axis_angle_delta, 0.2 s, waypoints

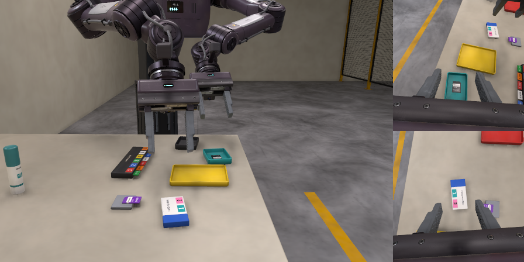R 722 -376 112, 46 -21 -86, -41 -91 0, 58. L 573 -166 119, 71 -30 -64, -40 -91 -1, 60. Camera 1196 -629 294, -81 52 -28, 54 84 0

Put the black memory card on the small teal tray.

done
